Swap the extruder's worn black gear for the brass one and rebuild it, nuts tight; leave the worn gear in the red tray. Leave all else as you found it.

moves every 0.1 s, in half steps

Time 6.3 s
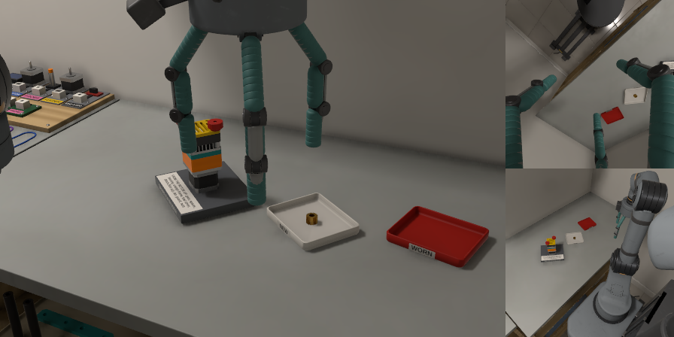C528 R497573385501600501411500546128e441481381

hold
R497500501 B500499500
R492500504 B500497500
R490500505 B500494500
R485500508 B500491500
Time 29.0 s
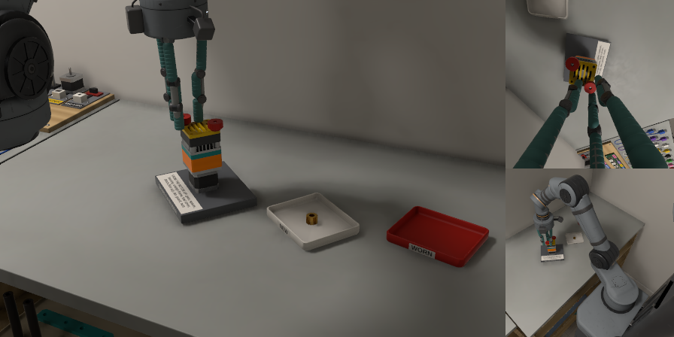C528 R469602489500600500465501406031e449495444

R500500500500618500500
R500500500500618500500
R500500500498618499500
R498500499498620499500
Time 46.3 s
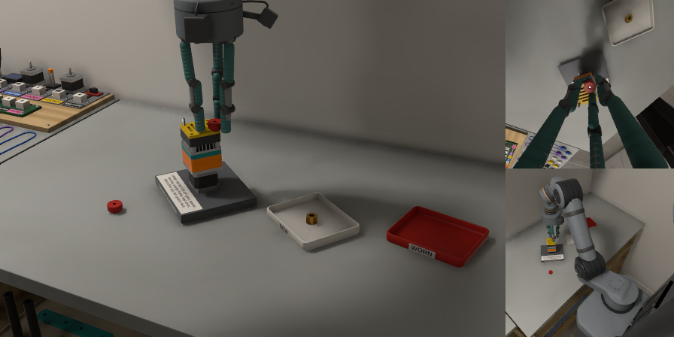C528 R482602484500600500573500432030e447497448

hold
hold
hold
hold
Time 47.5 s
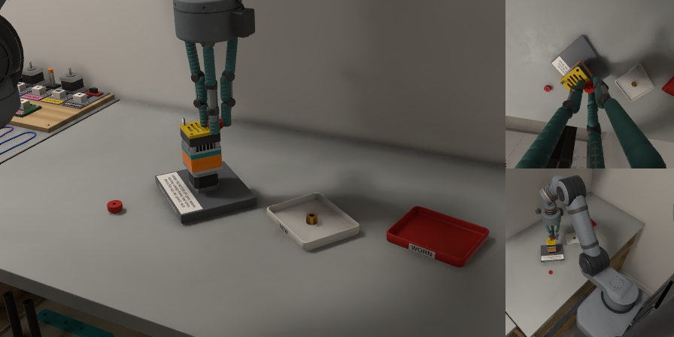C528 R482602484500600500582500558023e450496447

R500500500499380502500
R500500500499380502500
R500500500499382502500
R500500500499382502500
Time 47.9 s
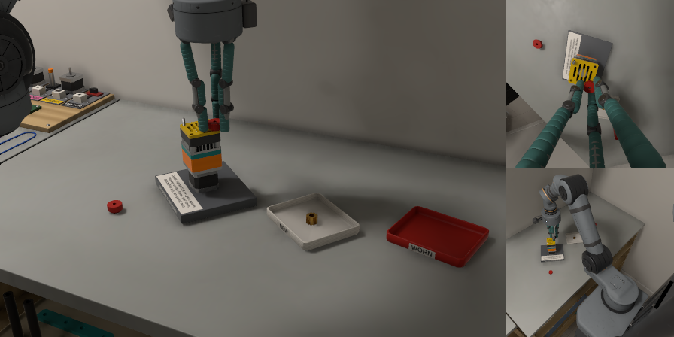C528 R482602484501600500506500600023e452495445

R500500500499380502500
R500500500499380502500
R500500500499382502500
R500500500499382502500
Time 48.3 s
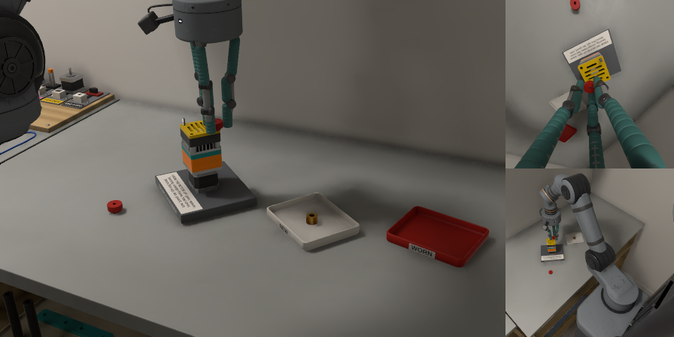C528 R482602484501600501426500567023e453495444

R500500500497380501500
R500500500497380501500
R500500500499382502500
R500500500499382502500
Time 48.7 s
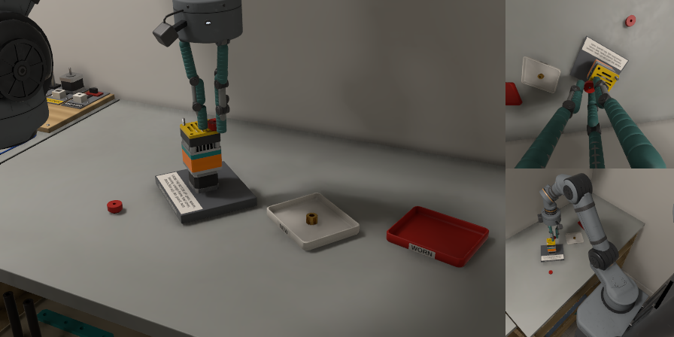C528 R481602484500600500401500484023e455496442

R500500500499380502500
R502500501499380502500
R502500501500382500500
R502500501500382500500
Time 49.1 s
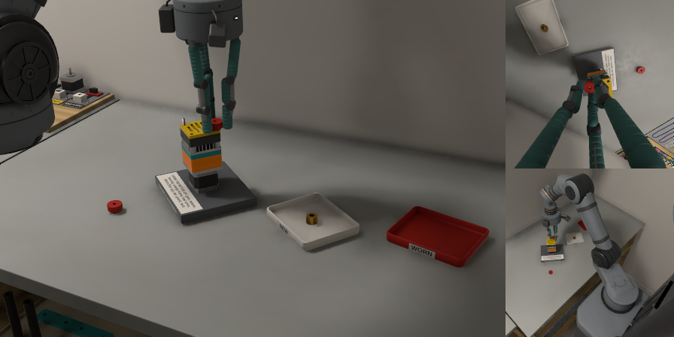C528 R481602484500600500450500413023e456497441

R502500501500380500500
R502500501500380500500
R502500501499388502500
R502500501500430500500
